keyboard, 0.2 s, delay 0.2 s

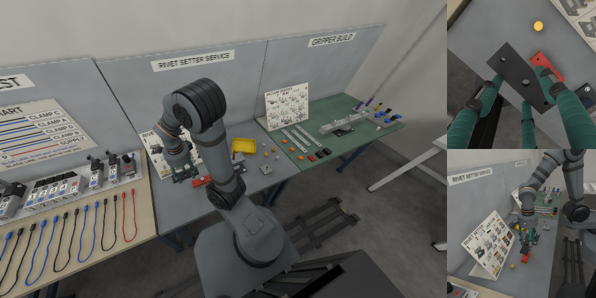R -184 628 378, 1 100 1, -41 0 91, 60. Camera 823, 0 75 66, 100 0 0

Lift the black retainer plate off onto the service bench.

> a27 f31 s17 x10
